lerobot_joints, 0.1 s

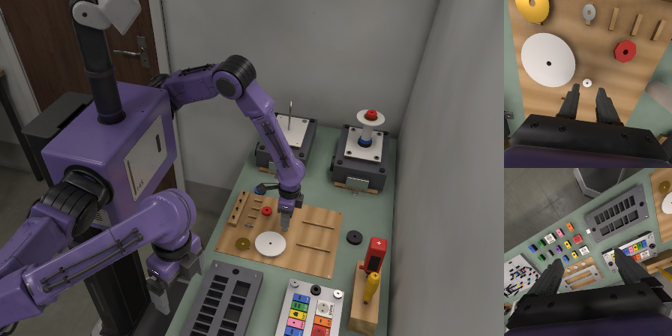R joints 159 79 48 123 64 134 -170, 370 -331 373, 0 0 -100, 29 96 0, 94. L joints 126 -14 0 101 26 -30 3, 484 183 53, 0 0 -100, -1 100 0, 32. Torso joints 781. Base. Camera 628 -732 1092, -21 72 -66, 96 29 1
{"right_j1.pos": 159.2, "right_j2.pos": 78.7, "right_j3.pos": 47.9, "right_j4.pos": 122.6, "right_j5.pos": 64.4, "right_j6.pos": 134.2, "right_j7.pos": -170.2, "right_grip.pos": 100, "left_j1.pos": 125.6, "left_j2.pos": -14.0, "left_j3.pos": 0.1, "left_j4.pos": 100.6, "left_j5.pos": 26.3, "left_j6.pos": -29.6, "left_j7.pos": 2.8, "left_grip.pos": 34, "t1.pos": 780.9, "forward.pos": 0.0, "left.pos": 0.0, "turn_left.pos": 0.0}

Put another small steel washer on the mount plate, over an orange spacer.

{"right_j1.pos": 159.3, "right_j2.pos": 78.8, "right_j3.pos": 47.9, "right_j4.pos": 122.6, "right_j5.pos": 64.3, "right_j6.pos": 134.4, "right_j7.pos": -170.4, "right_grip.pos": 100, "left_j1.pos": 125.2, "left_j2.pos": -13.7, "left_j3.pos": 0.6, "left_j4.pos": 100.5, "left_j5.pos": 25.2, "left_j6.pos": -28.9, "left_j7.pos": 3.4, "left_grip.pos": 34, "t1.pos": 780.5, "forward.pos": 0.0, "left.pos": 0.0, "turn_left.pos": 0.0}
